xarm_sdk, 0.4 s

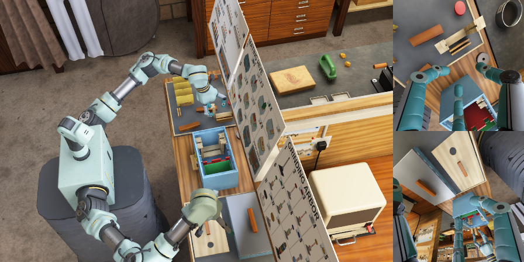R 484 -321 229, 13 34 -93, -50 84 23, 101, tips 0 -109 130, 29 16 146, -29 17 147. L 590 205 150, 25 0 -97, 97 1 25, 52, tips 0 46 147, 25 -14 146, -24 -14 147. Base. Camera 414 -936 1527, 5 60 -80, 98 -16 -7
right.set_servo_cartesian([484.0, -321.3, 229.4, 165.8, 16.3, -153.4])
right.set_gripper_position(606)
right.move_thumb(0.0, -109.4, 130.1)
right.move_index(29.0, 16.4, 146.3)
right.move_middle(-28.7, 16.6, 146.8)
left.set_servo_cartesian([590.4, 204.7, 150.1, 165.6, 0.3, 90.3])
left.set_gripper_position(310)
left.move_thumb(0.0, 45.5, 146.9)
left.move_index(24.7, -13.9, 146.4)
left.move_middle(-24.2, -14.0, 146.7)
base.move(0.0, 0.0, 0.0)

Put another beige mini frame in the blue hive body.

right.set_servo_cartesian([484.1, -320.9, 229.4, 165.8, 16.3, -153.4])
right.set_gripper_position(608)
right.move_thumb(0.0, -109.9, 130.5)
right.move_index(29.1, 16.6, 146.3)
right.move_middle(-28.2, 16.4, 146.6)
left.set_servo_cartesian([608.9, 267.5, 120.9, 160.3, 0.1, 89.8])
left.set_gripper_position(311)
left.move_thumb(0.0, 45.3, 146.9)
left.move_index(24.7, -14.6, 147.3)
left.move_middle(-24.4, -13.9, 146.6)
